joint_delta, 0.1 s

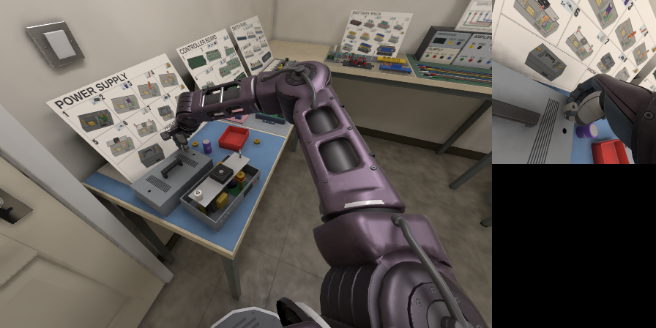R joints 105 30 -120 82 77 -43 51, 633 -108 76, 0 0 -100, 98 19 0, 12, tips 12 26 104, 20 50 105, 5 52 105, -8 36 47, -18 35 43. Torso joints 600. Base. Head -31 46. Camera 121 -43 483, 60 -36 -72, -51 -86 0

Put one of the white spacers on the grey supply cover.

R512503507503513488490509t501494500i500506500m500506500r500500501l500500501 B500500500
